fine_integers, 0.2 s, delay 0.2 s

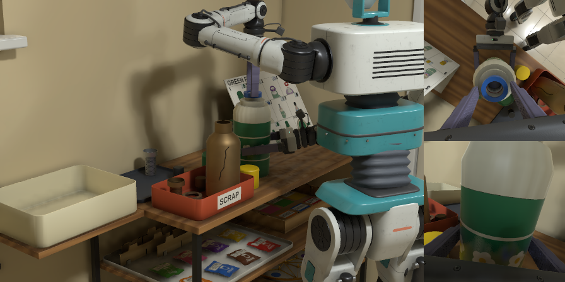R 469 175 93, 44 88 -18, 89 -45 0, 123. L 461 157 281, 0 1 -100, -96 30 1, 72. Base. Camera -1477 1136 725, 88 -38 -27, -40 -92 0
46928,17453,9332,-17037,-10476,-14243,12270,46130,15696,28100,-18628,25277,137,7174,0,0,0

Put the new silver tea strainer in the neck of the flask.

46956,17417,9429,-17038,-10458,-14227,11256,46877,19079,29083,-20561,23727,136,7174,0,6,3
